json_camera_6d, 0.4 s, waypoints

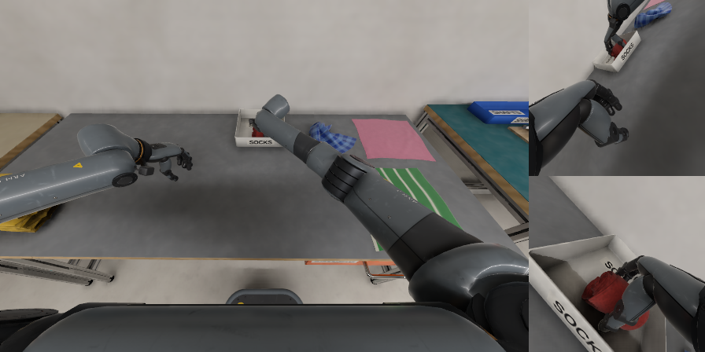R -6 -208 813, -2 53 84, -26 -82 51, 87, tips 17 -5 124, 28 98 125, 6 98 124, -17 98 121. L -275 -15 579, 0 61 79, -45 71 -54, 36, tips 17 -21 123, 26 -73 125, 6 -73 125, -15 -73 121. Base. Head 0 52. Camera 1341, 0 -62 -79
{"right": {"position": [-0.006, -0.208, 0.813], "rotation": [-0.964, 0.212, -0.159, -0.264, -0.818, 0.511], "gripper": 0.087, "thumb": [0.017, -0.005, 0.124], "index": [0.028, 0.098, 0.125], "middle": [0.006, 0.098, 0.124], "ring": [-0.017, 0.098, 0.121]}, "left": {"position": [-0.275, -0.015, 0.579], "rotation": [0.893, 0.358, -0.271, -0.449, 0.709, -0.543], "gripper": 0.036, "thumb": [0.017, -0.021, 0.123], "index": [0.026, -0.073, 0.125], "middle": [0.006, -0.073, 0.125], "ring": [-0.015, -0.073, 0.121]}, "base": [0.000, 0.000, 0.000], "head": [-0.002, 0.908]}

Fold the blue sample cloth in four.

{"right": {"position": [-0.006, -0.211, 0.815], "rotation": [-0.964, 0.212, -0.158, -0.263, -0.818, 0.511], "gripper": 0.088, "thumb": [0.017, -0.006, 0.123], "index": [0.029, 0.099, 0.125], "middle": [0.006, 0.098, 0.125], "ring": [-0.017, 0.099, 0.121]}, "left": {"position": [-0.275, -0.015, 0.579], "rotation": [0.893, 0.358, -0.271, -0.449, 0.709, -0.543], "gripper": 0.036, "thumb": [0.017, -0.021, 0.123], "index": [0.026, -0.073, 0.125], "middle": [0.006, -0.073, 0.125], "ring": [-0.015, -0.074, 0.121]}, "base": [0.000, 0.000, 0.000], "head": [0.000, 0.908]}
